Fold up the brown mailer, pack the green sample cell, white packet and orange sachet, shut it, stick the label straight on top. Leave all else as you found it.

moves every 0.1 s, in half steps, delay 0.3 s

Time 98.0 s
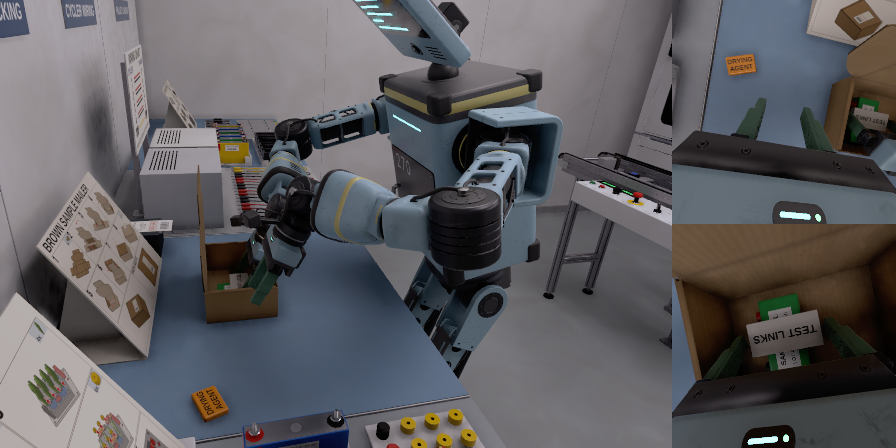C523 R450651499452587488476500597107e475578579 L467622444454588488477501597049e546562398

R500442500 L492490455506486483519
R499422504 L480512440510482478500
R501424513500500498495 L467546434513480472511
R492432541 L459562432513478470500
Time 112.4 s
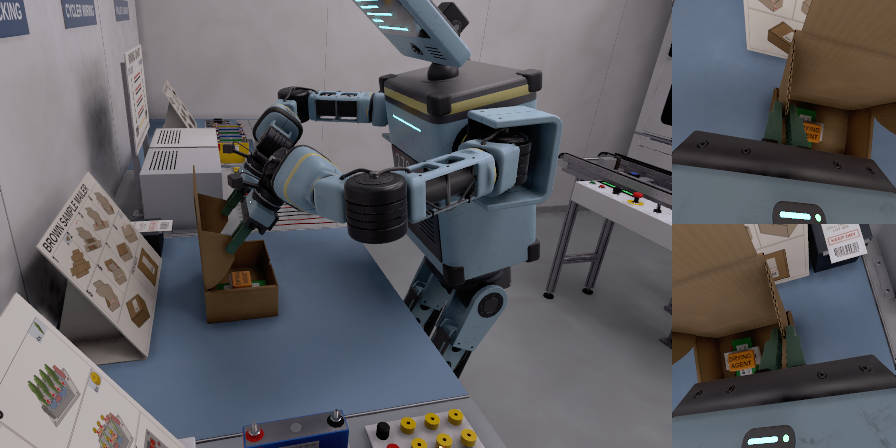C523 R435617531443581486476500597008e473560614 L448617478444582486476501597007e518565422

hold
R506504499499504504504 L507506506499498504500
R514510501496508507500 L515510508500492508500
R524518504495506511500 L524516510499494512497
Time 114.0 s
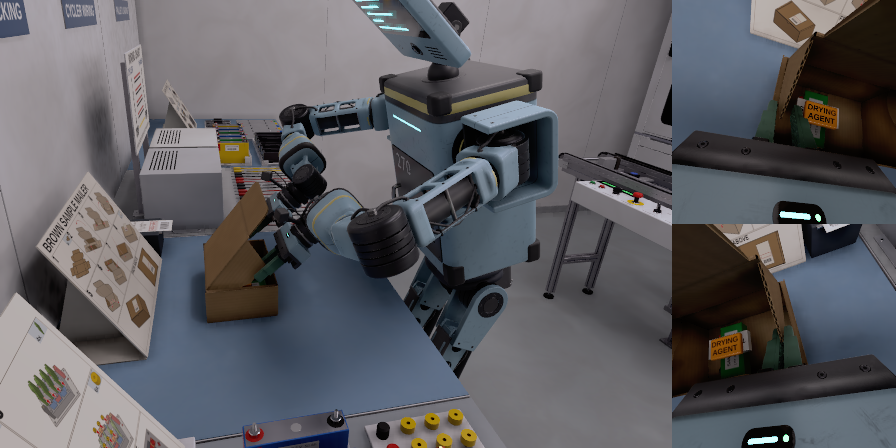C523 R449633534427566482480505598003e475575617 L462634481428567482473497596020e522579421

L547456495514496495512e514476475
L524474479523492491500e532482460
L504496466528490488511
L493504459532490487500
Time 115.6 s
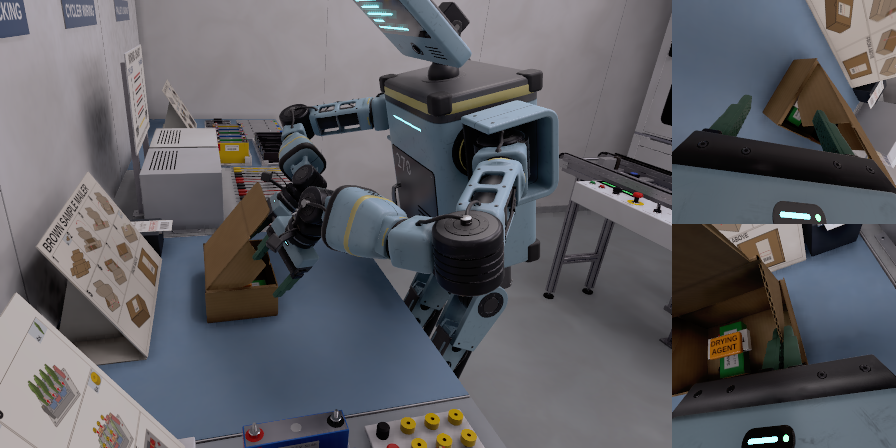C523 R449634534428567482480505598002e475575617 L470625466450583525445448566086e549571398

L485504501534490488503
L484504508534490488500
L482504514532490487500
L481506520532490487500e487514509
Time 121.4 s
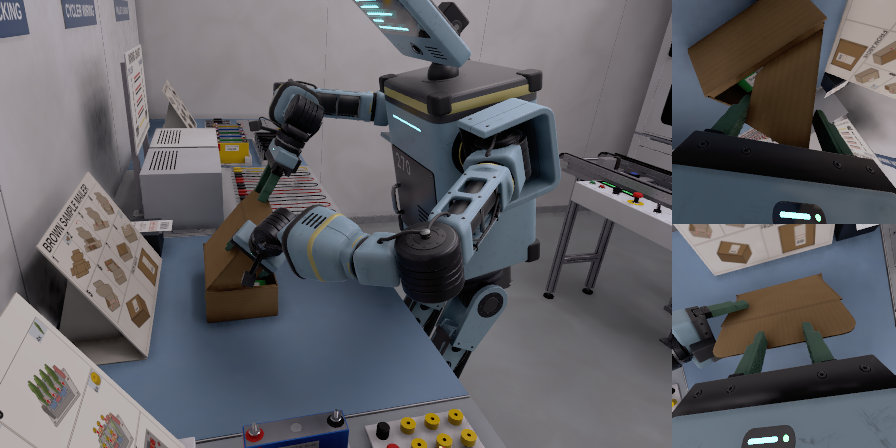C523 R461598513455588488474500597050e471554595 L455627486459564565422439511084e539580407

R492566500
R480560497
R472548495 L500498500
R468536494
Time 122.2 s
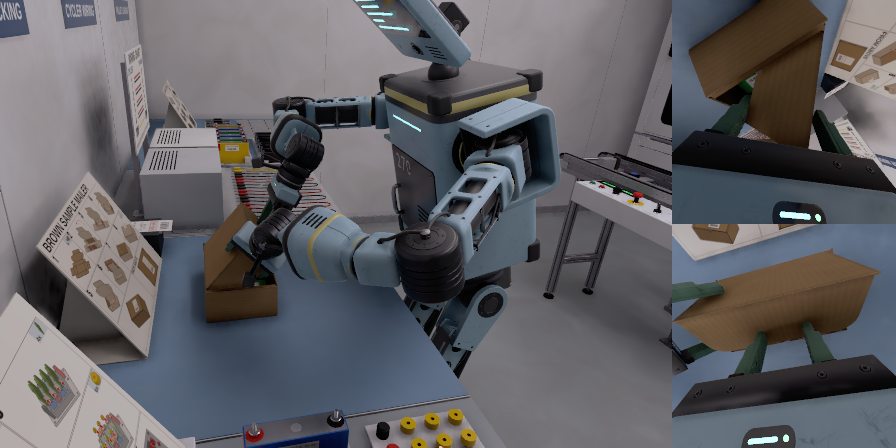C523 R461620512455588488474500597050e471565595 L455627486458564564422438511084e538580407

R479500495
R486498497
hold
hold
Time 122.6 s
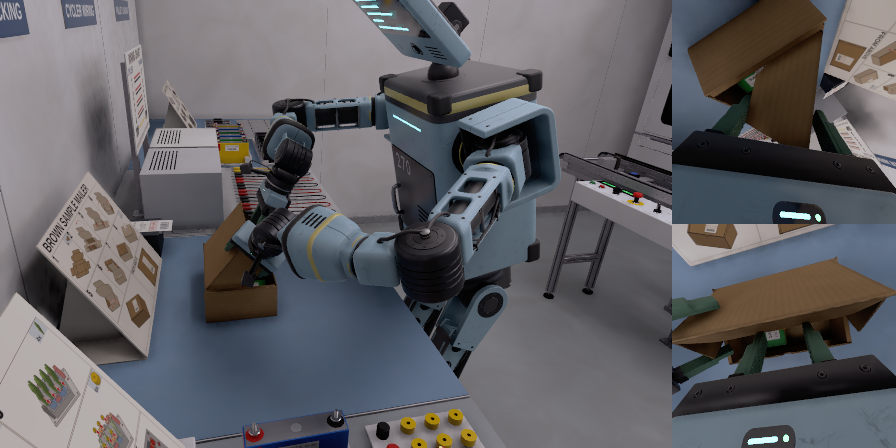C523 R455622511456589488474500597050e471566594 L455626486458564564422439511083e538580407

hold
R503498503 L509504496492512498506
R513498505 L513504489484520496500
R519500507 L513504487479528495500
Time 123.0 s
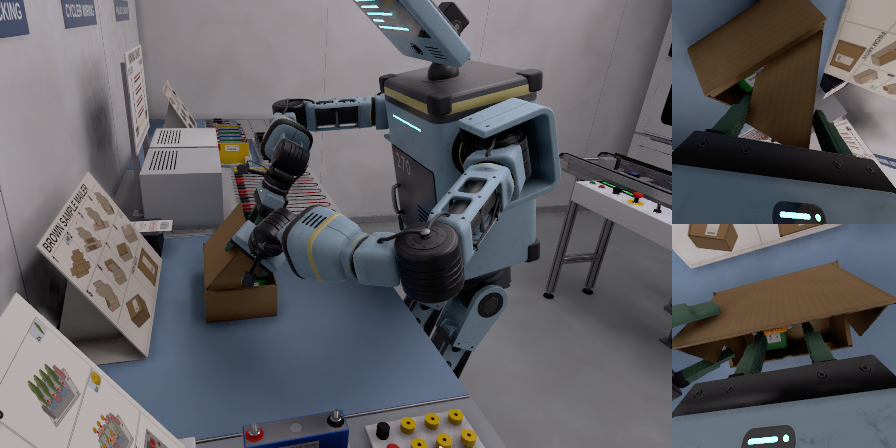C523 R454622511456589488474500597050e471566594 L455626486458564564422439511083e538580407

R519500507 L511504488475530494500
R515504506 L509504488475532492500
R510506502 L507504487475532492500
R508510502 L509506490475530492500
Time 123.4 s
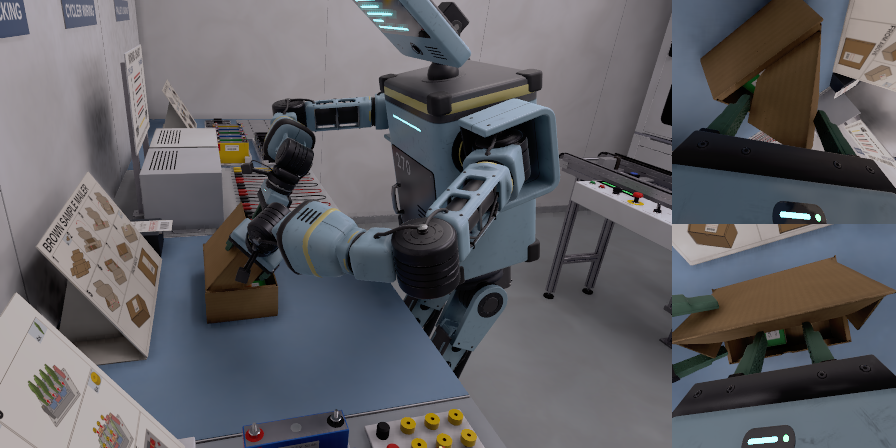C523 R457622511455589488474500597050e471566594 L456626484467571562423442525089e536578408

R508514502 L511508490477528492500
R509522504 L514514493481524493500
R509528504 L517522496484518496500
R509530504 L518528500490512498500
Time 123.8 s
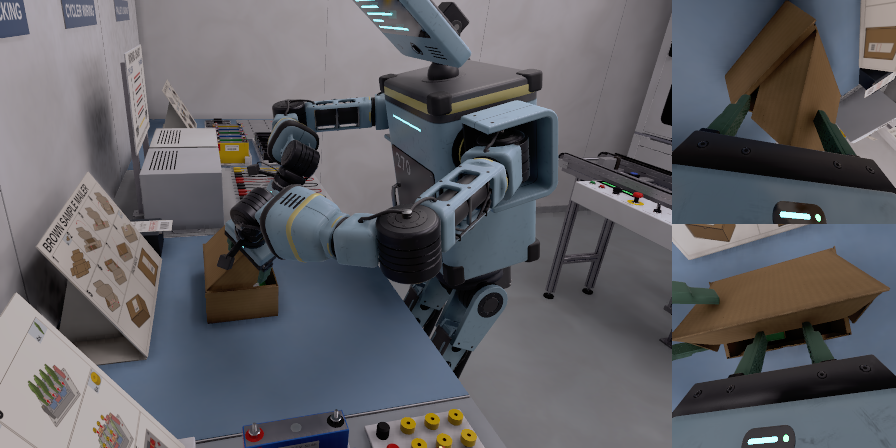C523 R460624512455589488474500597050e471567595 L457627482483582554428452550089e530574412

R510530502 L520530501495508497500
R508530502 L518532500495506497500
R512526503 L516532500495506497500
R531510508 L515534499
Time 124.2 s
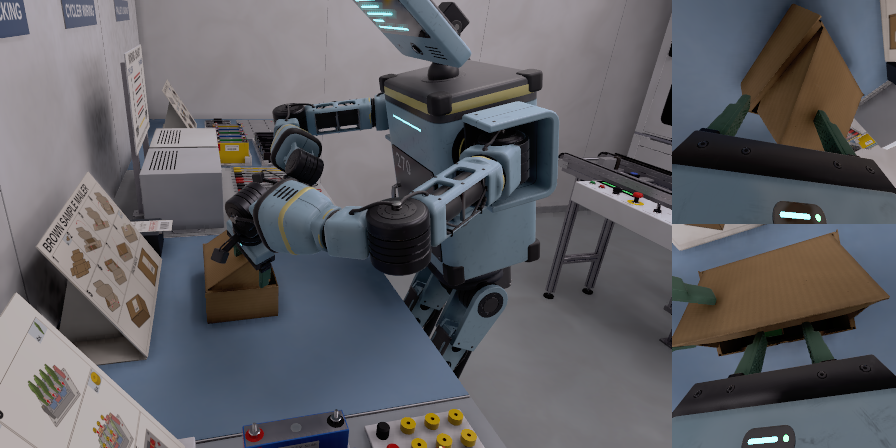C523 R462629513455589488474500597050e472570595 L459630481491588547435459564089e527573414

R550492516 L514538501497504497500
R535478533 L512538501496504499500
R511472550 L508536500e499508504
R497470557 L506534499
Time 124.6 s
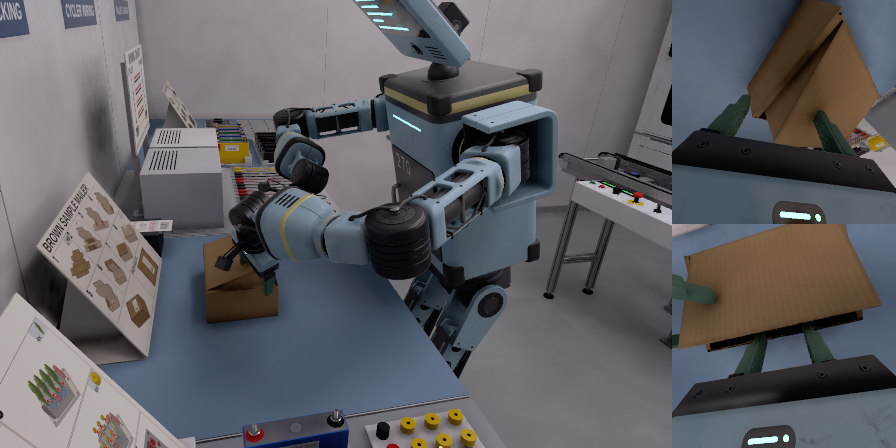C523 R467634514455589488474500597050e472573595 L462635482494589545436462567089e527576414

R497472553 L506528499
R498474543 L504522499
R498480533
R498490518 L502514499
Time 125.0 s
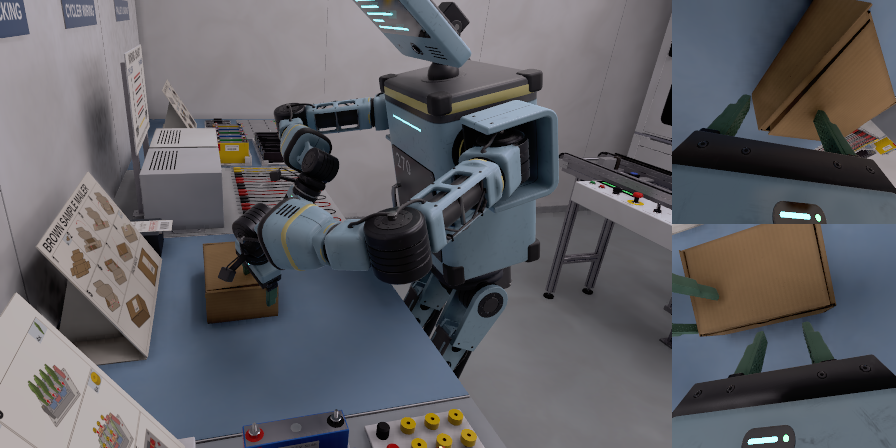C523 R471629524455588488474500597050e472570603 L463642482494590544437462568089e527578415

hold
hold
hold
hold
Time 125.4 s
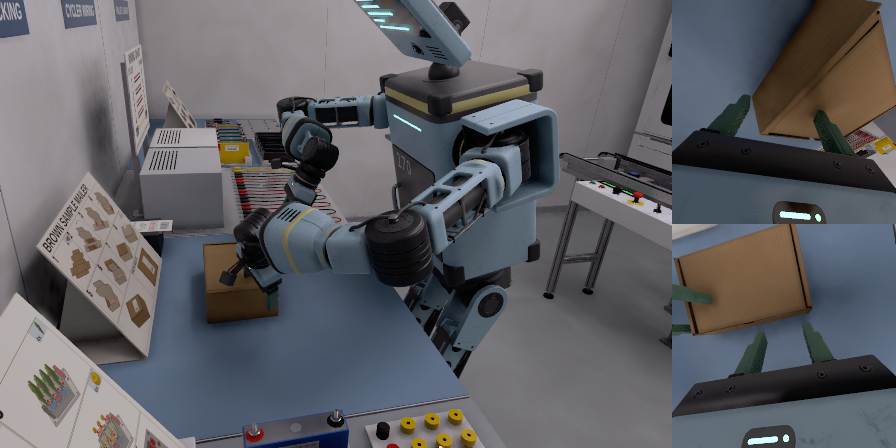C523 R471624531455588488474500597050e473567611 L463643482493589545438461568089e528579415

hold
R498498501
hold
R498500500
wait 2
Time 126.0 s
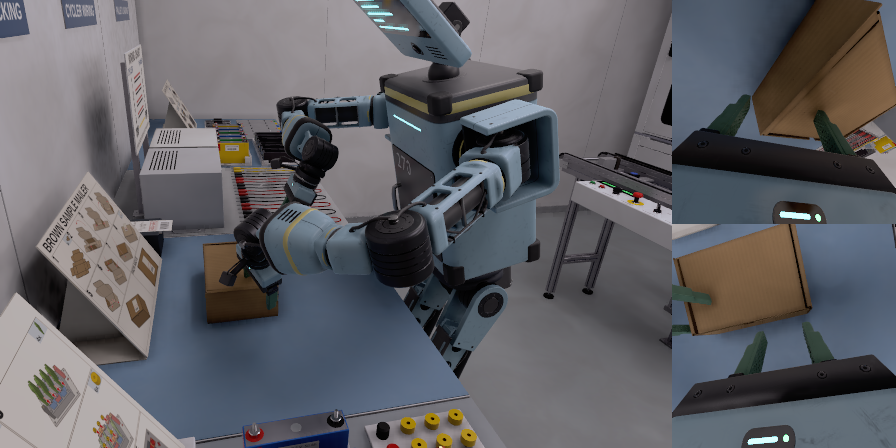C523 R470624531455589488474500597050e473567611 L463643482493589545438461568089e528579415

R503500497494504490500 L502486499
R507500496488510481500 L500462500495502497497
R510496494486514474500 L481448502488508499500
R512498493485514470503 L469454501480516499500
R512498493483514469500 L458462502475524500497
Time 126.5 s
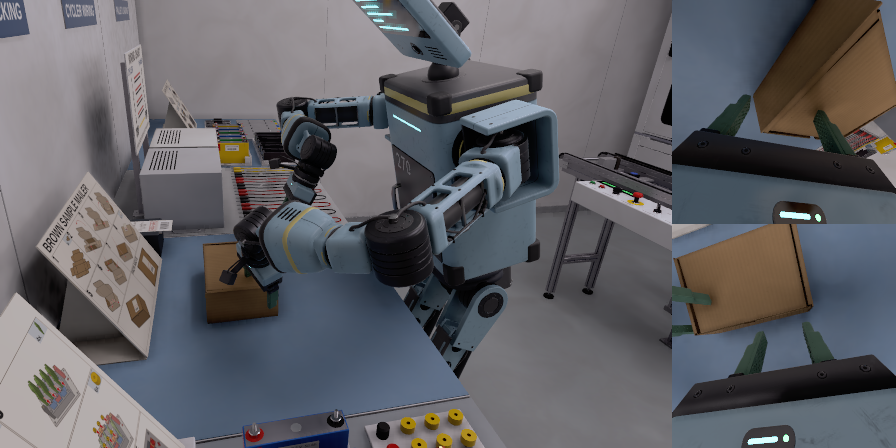C523 R471624530459590486476504597050e473568611 L464641482494589544437462568089e528578415

R512498493483514469500 L454470501473526502500
R511496490483516469500 L452472501472526504497
R511494488483516469500 L452472501472526504500
R511492488483516469500 L452472501472526504497
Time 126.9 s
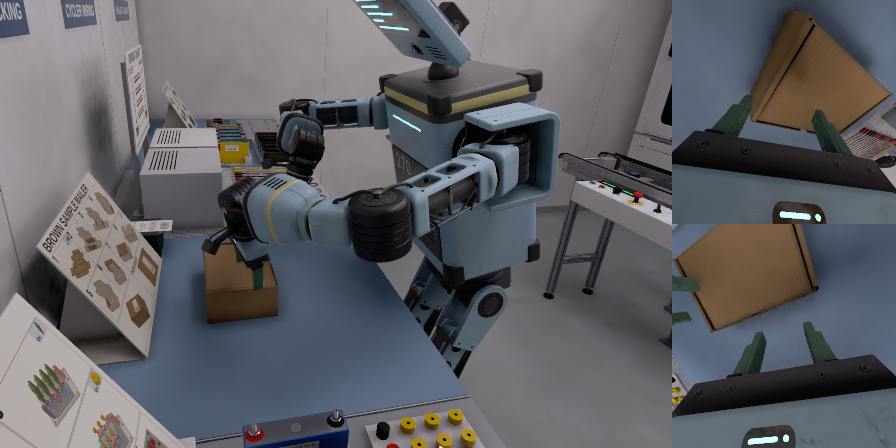C523 R473623529478595479489519598053e474570616 L456632482499595531448473581083e520571421

R511490490483518469500 L454472501472524504500e462464565
R506488491483518469500 L461478501477520503497e469468558
R507488489485518470503 L468482503481516502500
R505486487484520471500 L484492500489510502497
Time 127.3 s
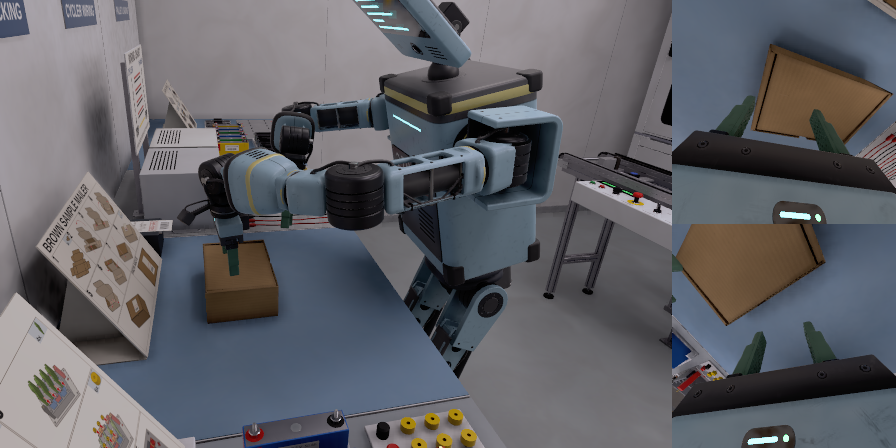C523 R476622526497595469507532595053e476573620 L446626482501599511465490593077e510565434

R503484486484520471500
R501482488485520470500 L500500498500500500497
R501484488485520470500
R497484489484520471500 L500500502500500500497
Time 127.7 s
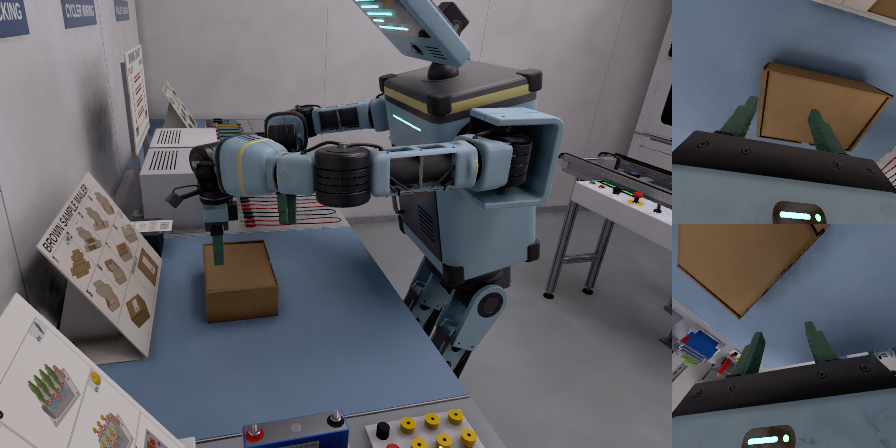C523 R477619524512589457529539588056e478576624 L440622482500600499475501597071e505560444

R497482489484520471500
R495480488486522472500 L500500500500500500497
R493482488486522472503
R488480489486522472500 L500500500500500500497
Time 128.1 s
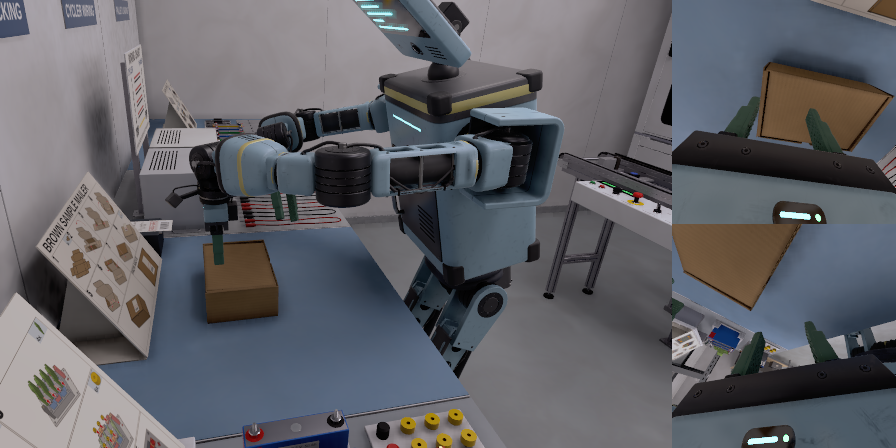C523 R477615522524580444550539577056e480579627 L440622482500600499475501597065e505560444

R486480490486522472500 L500502500
R486480490486524472500 L500502500500500500497
R486482490486524472500
R484482490486522472500 L500500500500500500497
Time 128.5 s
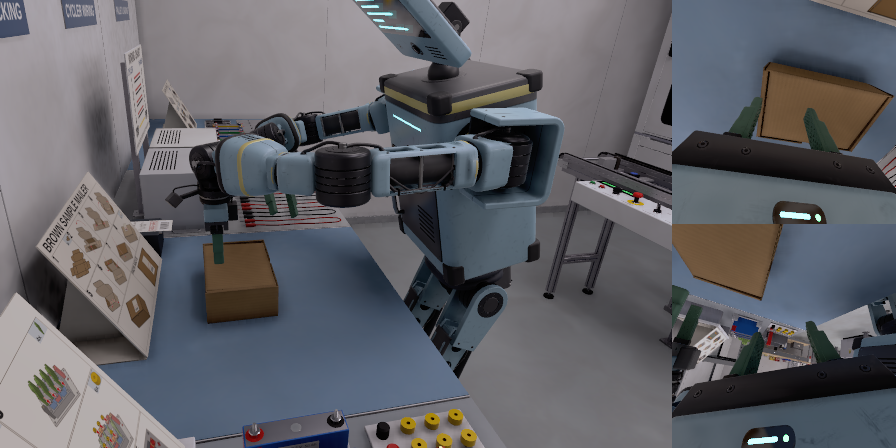C523 R475610519529568432570534564059e482582629 L440622482500600499475501597059e505560444

R480482491486522472503
R477484494488524472500 L500500500500500500497
R476482496488524474500
R474484496486524474500 L500500500500500500497
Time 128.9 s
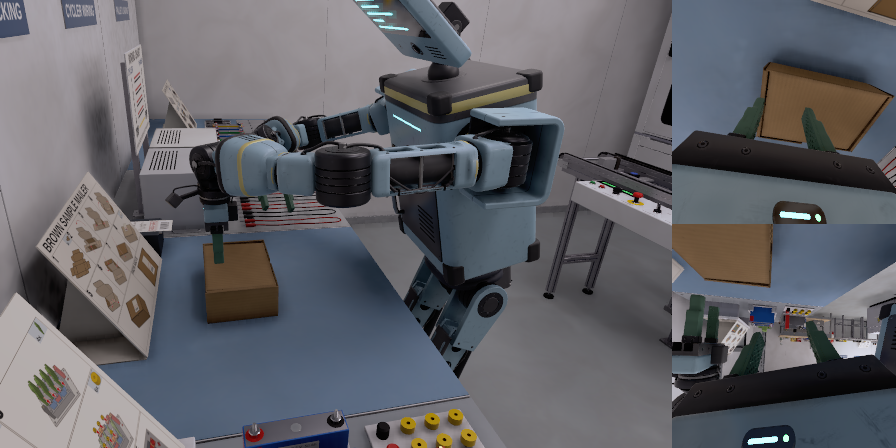C523 R471606517530554421585522547059e484586631 L440622482500600499475501597053e505560444

R470486497486524472500
R469488499488526472500 L500500500500500500497
R471488499490524475500
R482492500494514484500 L500500500500500500497
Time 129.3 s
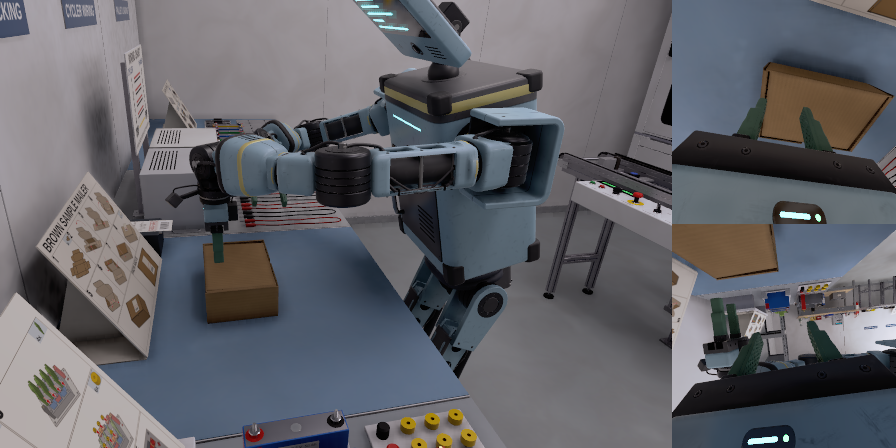C523 R466603516524540412595507529062e487589633 L440622482500600499475501597047e505560444

hold
hold
hold
hold
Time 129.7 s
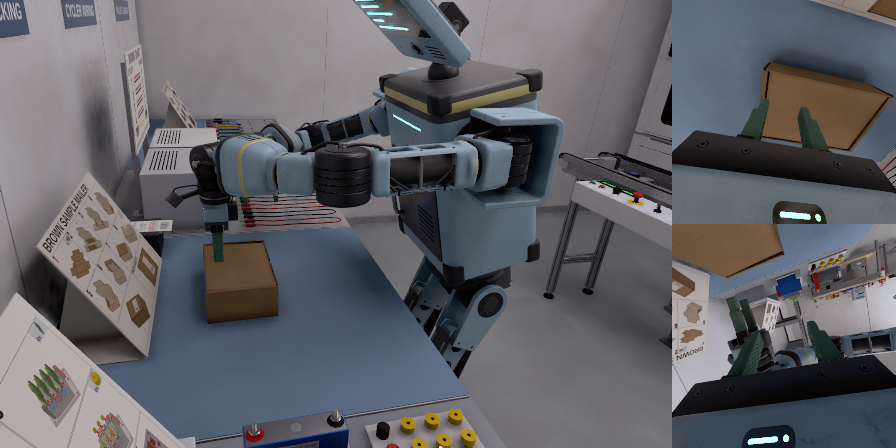C523 R461600516517532407598494516062e488591634 L440622482500600499475501597041e505560444

hold
R502502500
hold
R502502500
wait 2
R485496501495510488500
R471490501489522479503
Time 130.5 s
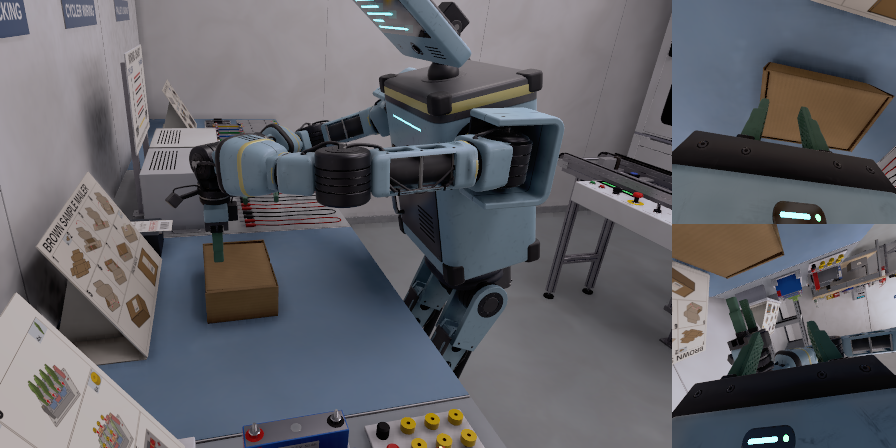C523 R461601516517532407598494516062e489591634 L440622482500600499475500597041e505560444

R464490504488526474500
R462492505488526474500
R461496507488526472500
R461496507488526472500
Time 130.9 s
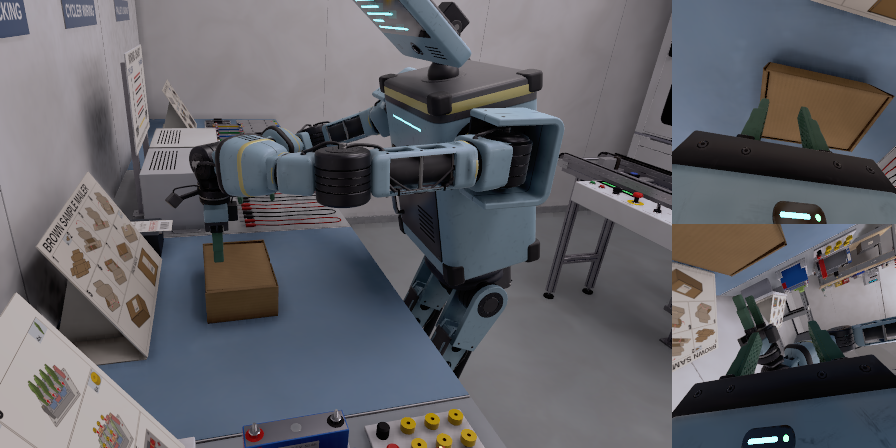C523 R457599516511526404599485507065e490592635 L440622482500600499475500597041e505560444

R461498509488526474500
R458502512487526476500
R457504514488526474500
R457504516488528474500
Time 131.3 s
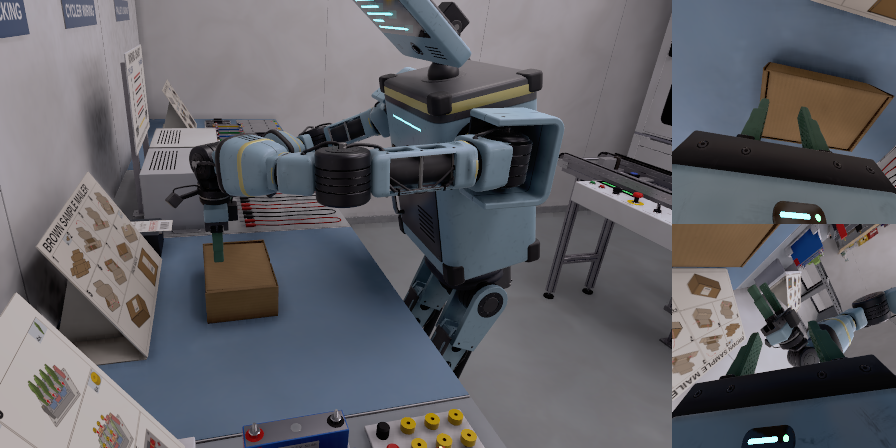C523 R449598518496516401593465491065e492594637 L440622482500600499475500597041e505560444

R455504516488528474500
R456508518490526475503
R458510521489526477500
R457510523489528477500
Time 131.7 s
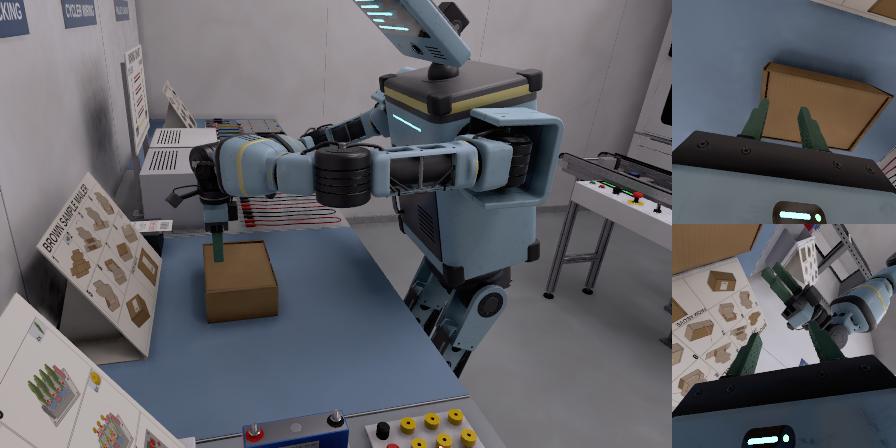C523 R439599521479510403581446477065e494595638 L440622482500600499475500597041e505560444

R457516523490528475500
R457516527489528477500
R460520527489528477500
R460520529489530477500
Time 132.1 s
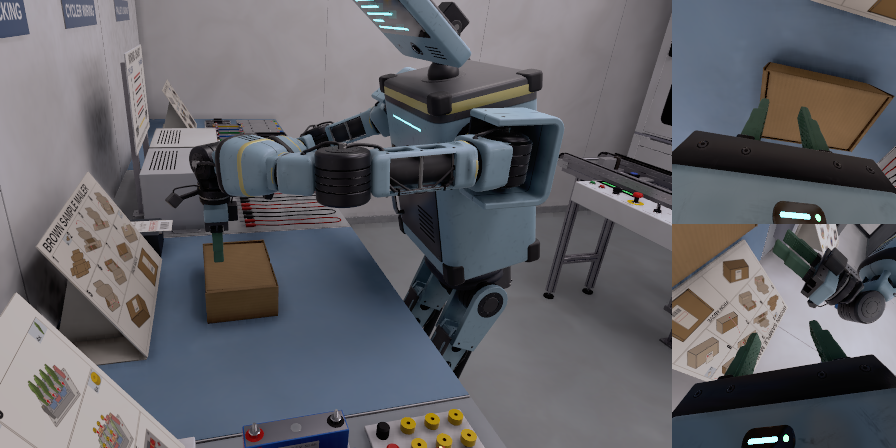C523 R430601525462507408564430468068e493593640 L440622482500600499475501597041e505560444

R459522531489530477500
R461524534489528477503
R463526534489528477500
R463526534489530477500
